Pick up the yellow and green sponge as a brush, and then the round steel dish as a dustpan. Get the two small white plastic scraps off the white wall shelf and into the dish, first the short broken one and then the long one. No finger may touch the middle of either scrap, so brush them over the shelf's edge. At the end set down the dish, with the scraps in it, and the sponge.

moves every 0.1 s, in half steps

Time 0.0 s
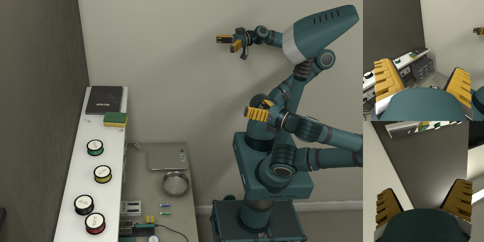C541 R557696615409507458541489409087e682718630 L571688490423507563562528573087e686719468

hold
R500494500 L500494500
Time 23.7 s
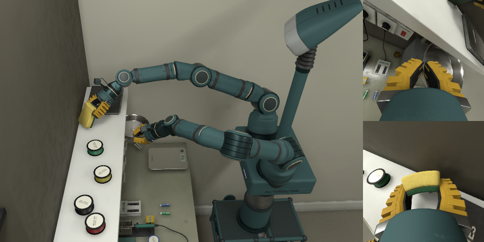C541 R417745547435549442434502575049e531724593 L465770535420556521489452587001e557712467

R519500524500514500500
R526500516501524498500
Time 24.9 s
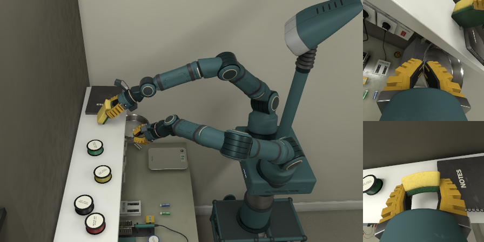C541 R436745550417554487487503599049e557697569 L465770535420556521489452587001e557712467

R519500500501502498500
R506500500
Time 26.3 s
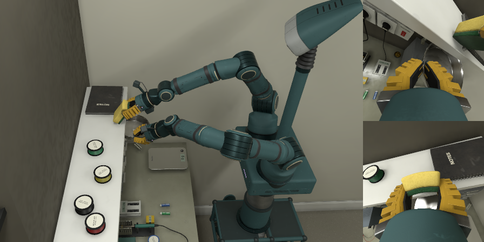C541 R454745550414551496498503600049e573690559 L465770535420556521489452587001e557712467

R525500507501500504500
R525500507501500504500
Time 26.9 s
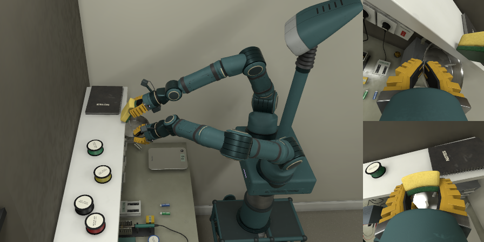C541 R460743552413549496497503600049e580685561 L465770536420556521489452587001e557712467

R500472500
R498474499
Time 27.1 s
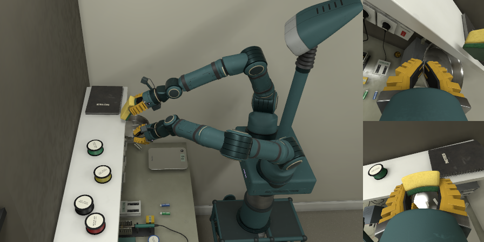C541 R460741552413549496498503600049e581685561 L465770535420556521489452587001e557712467

R498484499
hold
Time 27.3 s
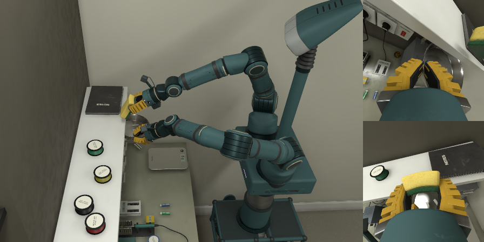C541 R460739552413549496498503600049e581685561 L465770536420556521489452587001e557712467

hold
R500500500
R500498500 L504498499
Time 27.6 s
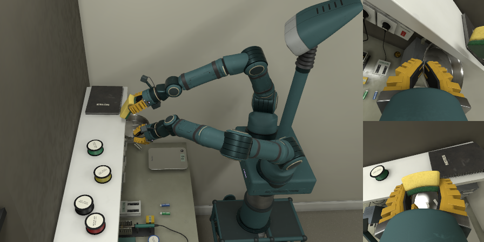C541 R460739552413549496498503600049e581685561 L465770535420556521489452587001e557712467

R496490499500502500500 L515500501
R491486495501502498500 L529500502
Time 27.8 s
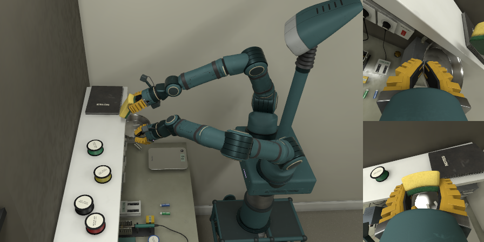C541 R459738552413549497498503600049e581685560 L467771536420556521489452587001e557712466

R482488485499504496500 L548502502
R471492481496508492500e479534458 L566506505
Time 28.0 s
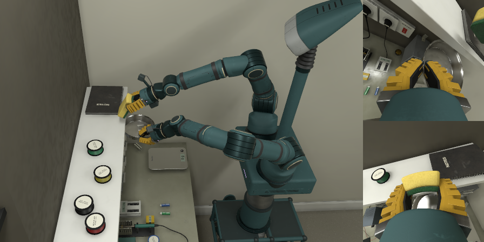C541 R458737551414551498499503600049e580687558 L471771536420556521489452587001e559711465

R462496476497510490500 L576514506
R459498472497510490500 L579524505
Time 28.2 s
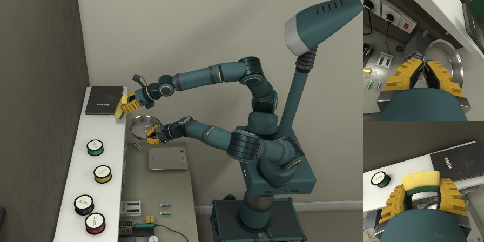C541 R453736548416554501504504600049e577691553 L481773537419555521490452587001e562709463

R468498478496508492500 L574544507
R479500486498506495500 L567564509500498500500
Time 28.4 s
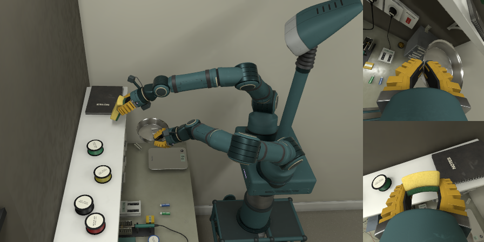C541 R450736545418557503507506600049e574696549 L489778537420556521489452587001e563710461

R490500492 L552584508500496500500
R497500497 L543594505502496501500
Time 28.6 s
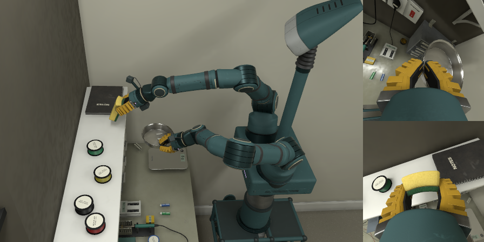C541 R449736545418557503508506600049e573698548 L494787538419556519488452587001e559716460

R500498500506494500500 L537600503
R500498500515488499500 L537600505502498501500
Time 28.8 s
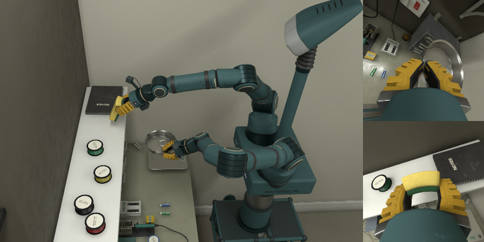C541 R449736545418557503506504600049e573697548 L497796538419555519487452587001e554725459

R499500502528480499500 L536598507
R500500500540472500500 L536602507501498498500
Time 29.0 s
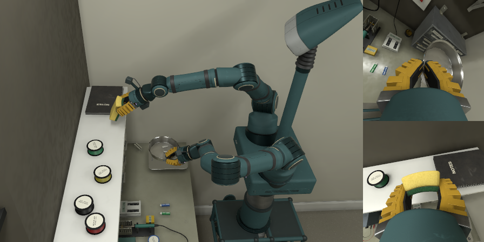C541 R449736545418557503497490599049e572697549 L502809539419555518487452587001e550735459

R503500499552464497500 L537602505
R502500501558458498500 L537600503500498500500
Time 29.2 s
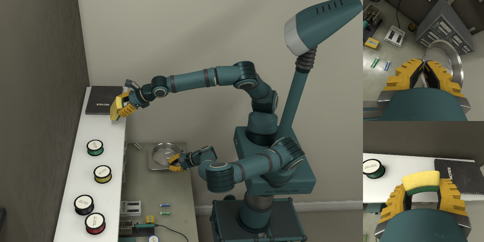C541 R449736545418557503483471594049e572696551 L505820540419556518486452587001e546745459

R500500500562456499500 L537598505
R499500502563456497500 L536600507502498501500
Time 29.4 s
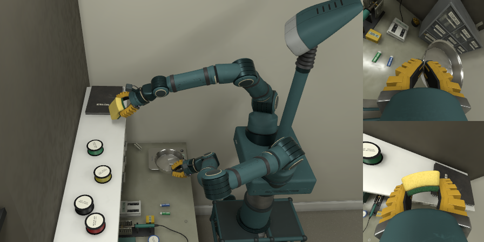C541 R449736545418557503468450581049e572694553 L509831540419556517485452587001e544756460

R500498500563458497500 L535598504
R501498498562458499500 L535598504e509608505
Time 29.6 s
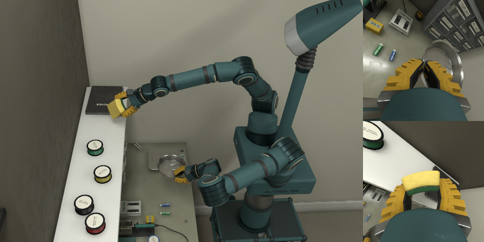C541 R449736545418557503459438567049e571693555 L512839540419556516485452586001e544767461

R501500498562456499500 L531596503e519608500
R500500500563456497500 L523592502502498501500e519594505
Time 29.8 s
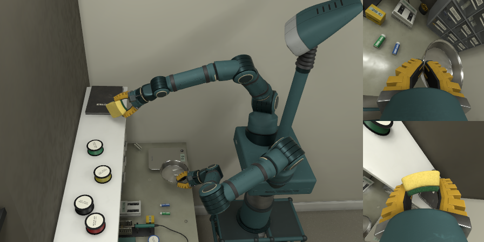C541 R449736545418557503448423536049e571693557 L516852541418556516484452586001e545778461

R499500502563456497500 L517590500e516576510
R502500501560458498500 L515580501e512560513
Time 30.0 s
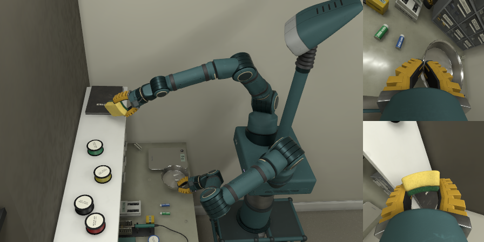C541 R449736545418557503443418509049e570692559 L517861541418555516484452586001e547787463

R502500501562458499500 L511564500e511546510
R501498498563456497500 L506546500e510534508
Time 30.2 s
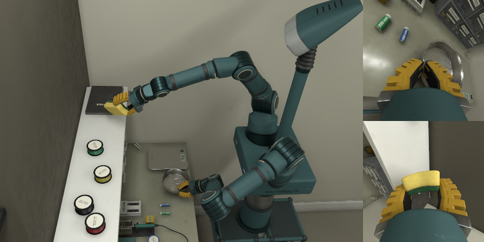C541 R449736545418557503444420481049e570691561 L518868541418555516484452586001e548792464

R500500500563456497500 L502530501e507522505
R499500502563456497500 L502520501e505514504
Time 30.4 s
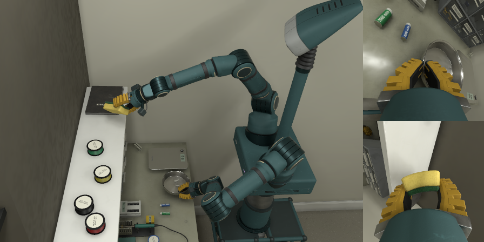C541 R449736545418557503447426460049e569690563 L518870541418555516484452586001e549795465

R500500500560456498500 L500510500e504508501
R500500500562456499500 L500504500500500500526
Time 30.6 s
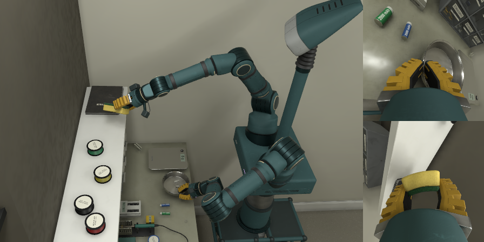C541 R449736545418557503454438436049e568689566 L518871541418555516484452586001e549796465

R500502500563456497500
R500500500563458497500
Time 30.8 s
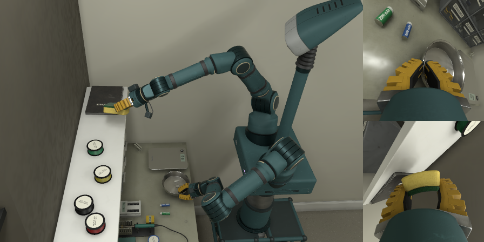C541 R449736545418557503469460414049e567689568 L518872541418556516484452586001e549796465

R499500502556462499500 L501500503
R500500500547466498500 L500498500
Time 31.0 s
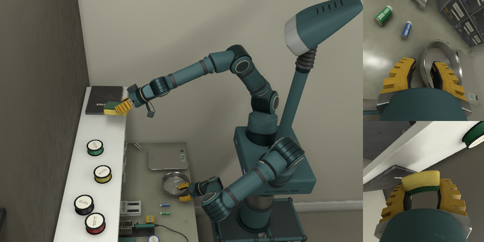C541 R449736545418557503482479404049e567689570 L518872541418556516484452586033e549796465

R500498500532476499500 L501494498
R500498500522484499500 L500492500
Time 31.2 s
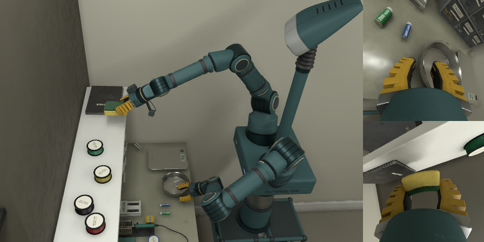C541 R449736545418557503488488401049e566689571 L518871541418556516484452586033e549795465

hold
hold
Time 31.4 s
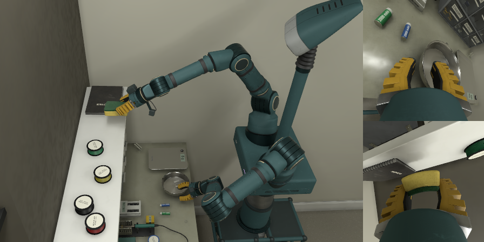C541 R449736545418557503491492401049e566688572 L518870541418556516484452586033e549795465

R500500500500500500500
hold
R500502500 L500498500
R494510498 L503490499
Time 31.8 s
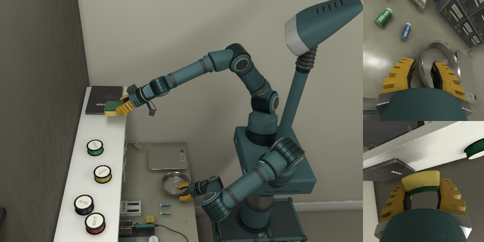C541 R449736545418557503491493401049e566689572 L518870541418555516484452586033e549795465

R489522496 L505480498
R481540495e483522475 L510468497
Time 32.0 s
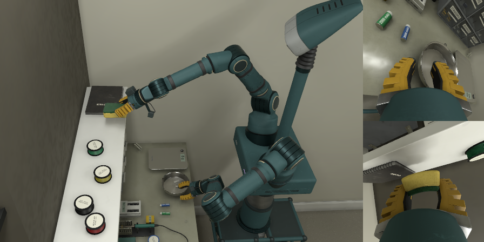C541 R448738545418557503491493401049e565690571 L519868541418556516484452586033e549794464

R477552494 L514454497500500500521
R483556494 L517442493
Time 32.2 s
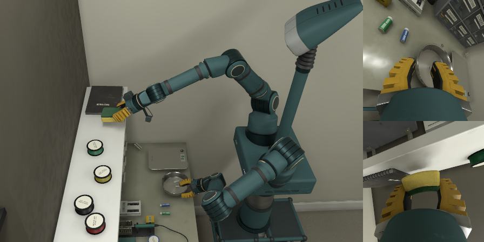C541 R445745544418558503491493401049e562693568 L521862541418556516484452586034e549791462

R492552497 L519434494500500500540
R500542500 L521436495500500500535e494458487
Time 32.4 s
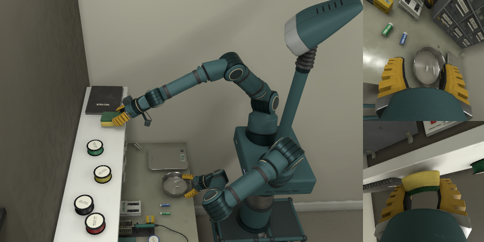C541 R444751544418558503491492401049e561695565 L523855540419556516484452586076e549788460

R500528500 L517444495500500500521
R500514500 L511458498
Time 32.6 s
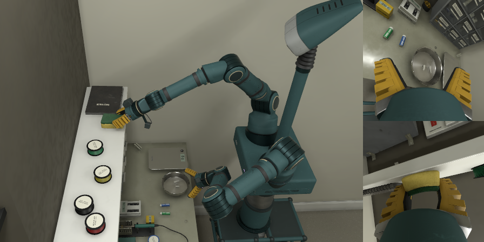C541 R444753543418557503491492401049e561696564 L525851539419556516484452586087e548783459

L507472498
R500502500 L504488499
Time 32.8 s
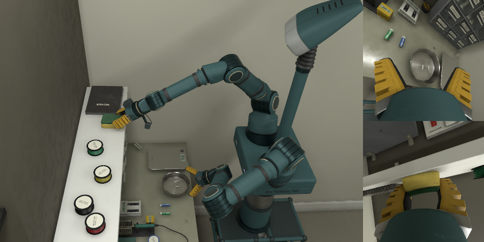C541 R444753544418557503491492401049e561696563 L526847539419556516484452586087e548781458

hold
hold
hold
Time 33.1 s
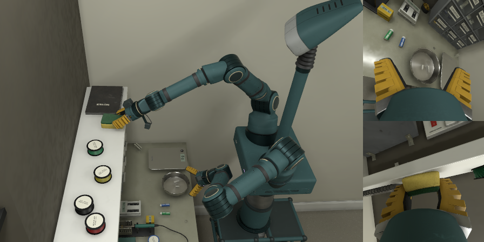C541 R444753543418557503491492401049e561696563 L526847539418556516484452586087e548781458

R500500500500500500539
hold
hold
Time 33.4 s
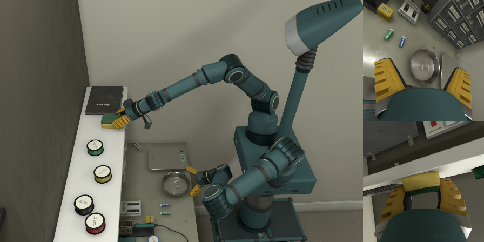C541 R444753543418557503491492401049e561696563 L526847539418556516484452586087e548781458

hold
hold
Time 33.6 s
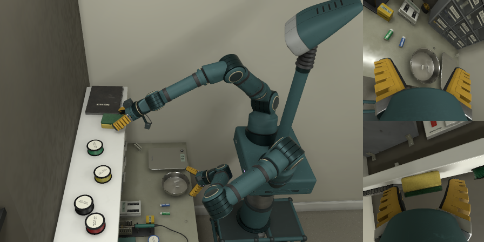C541 R444753543418557503491493401077e561696563 L526847539418556516484452586087e548781458

hold
R504496499
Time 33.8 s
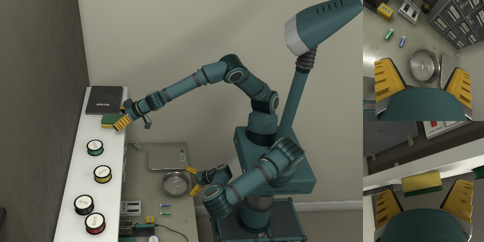C541 R444753543418557503491492401087e561696563 L526847539418556516484452586087e548781458

R513490500
R526480499
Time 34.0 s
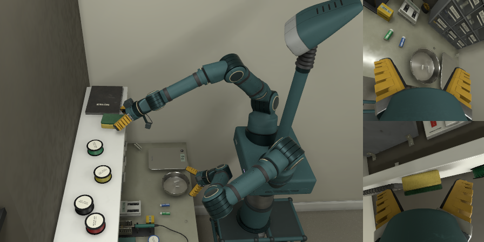C541 R445752544418557503491492401087e562695563 L526847539419556516484452586087e548781458

R539468499
R552458497
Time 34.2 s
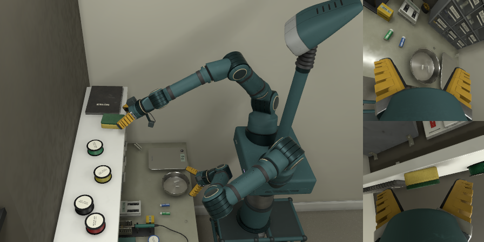C541 R449749543418557503491492401087e566692564 L526847539418556516484452586087e548781458

R563450497
R563450497
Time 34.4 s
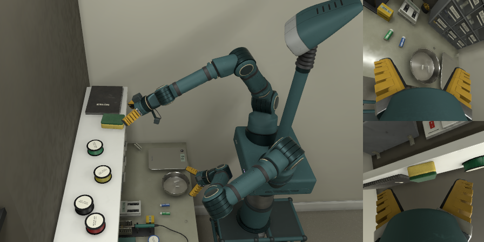C541 R456744543418557503492492401087e572688565 L526847539418556516484452586087e548781458

R556454499
R545464499
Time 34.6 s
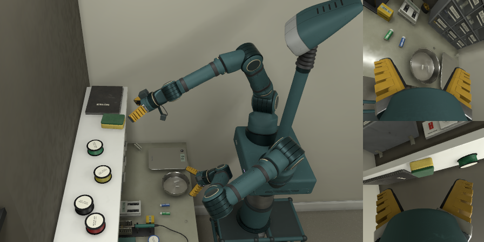C541 R461740543418557503492492401087e578684567 L526847539418556516484452586087e548781458

R532476499
R517486500
